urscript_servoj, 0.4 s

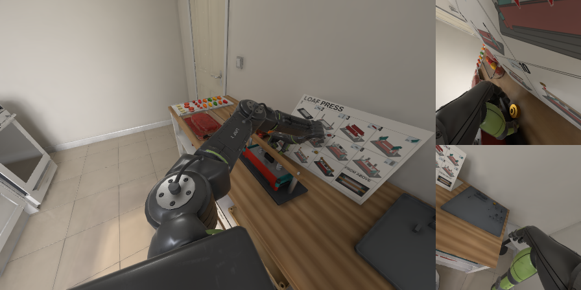R joints 155 72 -91 123 -68 107 -126, 281 -286 365, 0 0 -100, 100 0 0, 96, tips 15 -12 123, 21 106 124, 4 106 125, -12 107 122, -28 104 102. L joints 97 47 -120 61 70 -96 89, 497 524 22, -40 6 -91, -13 -99 -1, 25, tips 15 -19 124, 15 -74 125, 6 -43 75, -10 -40 66, -21 -39 60. Torso joints 396. Base. Head 71 37. Camera 50 82 499, 26 75 -61, 94 -33 0
servoj([2.7132, 1.2596, -1.5844, 2.1448, -1.1823, 1.8678, -2.1993]) # right
rq_move(0) # right
set_thumb([0.015, -0.012, 0.123]) # right
set_index([0.021, 0.106, 0.124]) # right
set_middle([0.004, 0.106, 0.125]) # right
set_ring([-0.012, 0.107, 0.122]) # right
set_little([-0.028, 0.104, 0.102]) # right
servoj([1.7015, 0.8189, -2.0959, 1.0645, 1.2278, -1.6714, 1.5500]) # left
rq_move(190) # left
set_thumb([0.015, -0.019, 0.124]) # left
set_index([0.015, -0.074, 0.125]) # left
set_middle([0.006, -0.043, 0.075]) # left
set_ring([-0.010, -0.040, 0.066]) # left
set_little([-0.021, -0.039, 0.060]) # left
set_torso([0.396])
set_base([0.000, 0.000, 0.0000])
set_head([1.2369, 0.6495])

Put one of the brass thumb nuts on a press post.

set_ring([-0.013, 0.107, 0.122]) # right
servoj([1.6842, 0.8144, -2.0930, 1.0564, 1.2262, -1.6599, 1.5555]) # left
set_index([0.016, -0.075, 0.126]) # left
set_base([0.000, 0.000, 0.0002])
